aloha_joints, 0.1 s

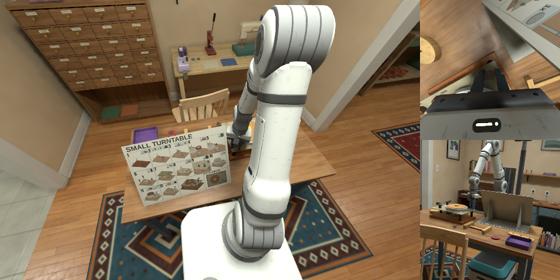R joints 12 23 131 0 26 -170, 437 -79 903, 0 0 -100, 39 92 0, 26. Torso joints 518. Base. Head -11 51. Camera -2 137 1546, 61 -11 -78, -18 -98 0
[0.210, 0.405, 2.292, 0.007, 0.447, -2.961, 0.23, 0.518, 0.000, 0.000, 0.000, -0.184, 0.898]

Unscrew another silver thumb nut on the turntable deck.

[0.212, 0.405, 2.292, 0.007, 0.442, -2.964, 0.37, 0.518, 0.000, 0.000, 0.000, -0.184, 0.898]
